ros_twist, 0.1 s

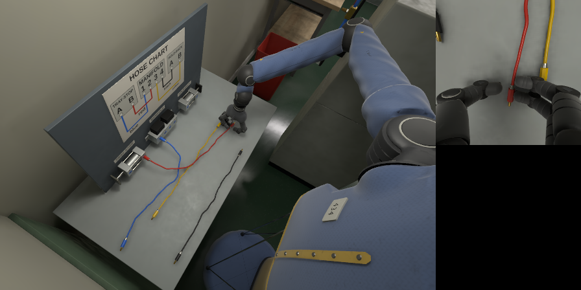R 530 -496 9, 1 1 -100, 100 -7 1, 21, tips 0 -22 159, 15 21 160, -15 21 160. Base. Camera 383 207 1011, 13 -49 -86, -86 -49 15

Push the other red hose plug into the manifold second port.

twist: {linear: {x: 0.012, y: -0.021, z: 0.027}, angular: {x: -0.01, y: 0.01, z: -0.61}}
gripper: {position: 0.021}
thumb: {thumb_x: 0.000, thumb_y: 0.000, thumb_z: 0.000}
index: {index_x: 0.000, index_y: 0.000, index_z: 0.000}
middle: {middle_x: 0.000, middle_y: 0.000, middle_z: 0.000}
cmd_vel: {linear: {x: 0.000, y: 0.000}, angular: {z: 0.00}}
